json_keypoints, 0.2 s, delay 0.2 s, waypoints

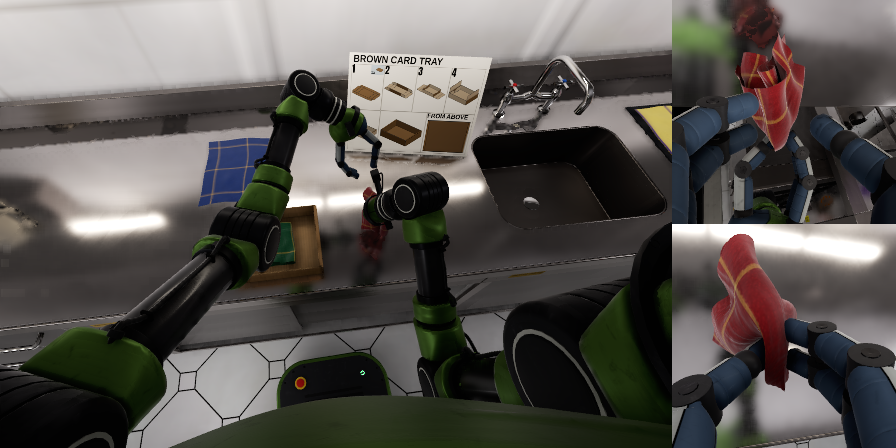R 479 -192 162, 48 -26 -84, 5 -94 32, 0, tips 0 -11 147, 12 7 148, -12 6 148. L 587 -154 200, -44 -32 -84, 19 -95 26, 34, tips 0 26 145, 12 -25 146, -12 -25 146. Base. Camera 99 -11 813, 48 -7 -88, -15 -99 0
{"right": {"points": [421.7, -160.5, 262.3, 478.6, -182.4, 158.4, 479.6, -201.4, 164.9], "thumb": [0.0, -10.9, 146.7], "index": [11.5, 6.7, 147.8], "middle": [-11.5, 6.1, 147.9]}, "left": {"points": [640.6, -116.1, 300.2, 592.5, -179.8, 206.6, 582.4, -128.4, 192.5], "thumb": [0.0, 26.4, 145.4], "index": [11.5, -25.0, 146.4], "middle": [-11.5, -25.1, 146.4]}, "base": [0.0, 0.0, 0.000]}

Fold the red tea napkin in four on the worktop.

{"right": {"points": [410.0, -172.6, 265.3, 474.0, -185.1, 164.1, 476.1, -204.2, 169.8], "thumb": [0.0, 3.9, 140.0], "index": [11.5, -4.2, 143.0], "middle": [-11.5, -6.3, 142.2]}, "left": {"points": [653.1, -94.2, 287.3, 597.3, -166.2, 204.4, 579.5, -115.3, 190.8], "thumb": [0.0, 26.7, 145.1], "middle": [-11.5, -25.0, 146.5]}, "base": [-0.1, -0.1, -0.001]}
